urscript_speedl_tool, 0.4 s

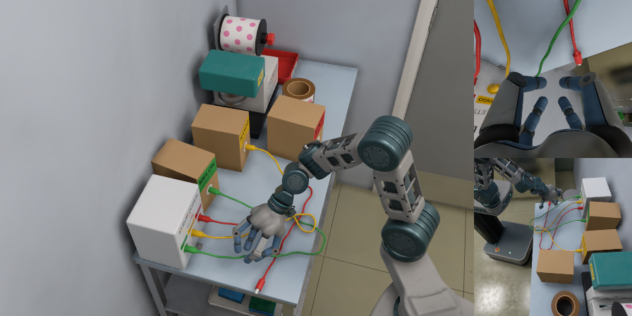R -31 1202 703, -51 78 -37, 2 -42 -91, 38, tips 0 -29 157, 29 0 157, 0 28 157, -28 0 157. Camera 2089, -4 75 66, 100 5 0

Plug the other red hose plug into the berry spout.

speedl(in_tool([0.086, 0.031, 0.017, -0.28, 0.36, -0.51]), a=5)
rq_move(194)
set_thumb([0.000, 0.000, 0.000])
set_index([0.000, 0.000, 0.000])
set_middle([0.000, 0.000, 0.000])
set_ring([0.000, 0.000, 0.000])
